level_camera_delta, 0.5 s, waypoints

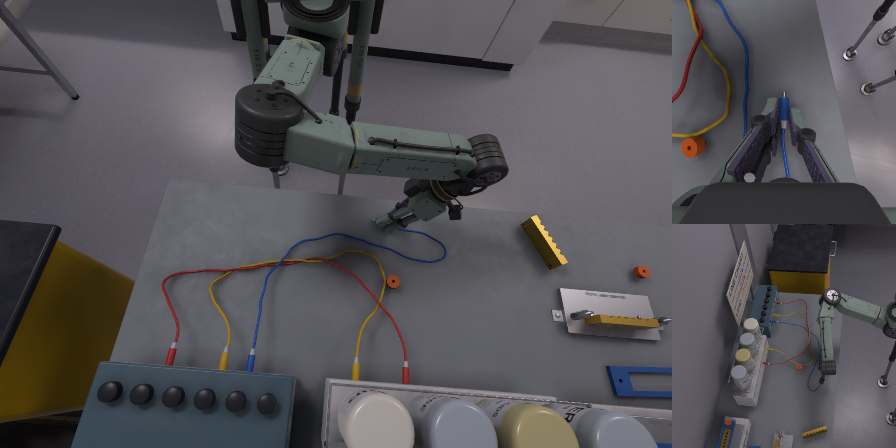R 168 674 315, -47 88 -6, 27 21 94, 12. Base. Camera 697, 6 91 41, 100 -7 0

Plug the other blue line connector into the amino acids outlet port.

R535473514491545460488 B500500500
